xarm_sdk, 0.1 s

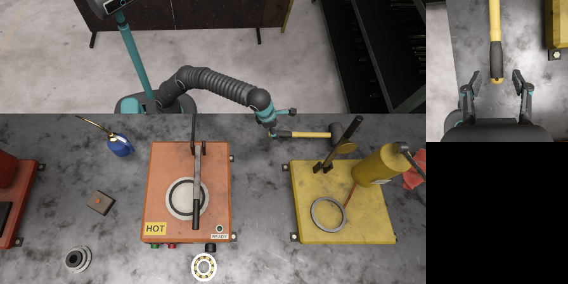R 541 -454 56, 43 -9 -90, -21 -98 0, 62. Camera 208 -902 994, 6 42 -91, 99 -16 0
arm.set_servo_cartesian([540.8, -453.8, 56.3, 179.9, -25.8, -12.0])
arm.set_gripper_position(545)

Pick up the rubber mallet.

arm.set_servo_cartesian([544.1, -454.6, 50.2, 179.9, -25.8, -12.0])
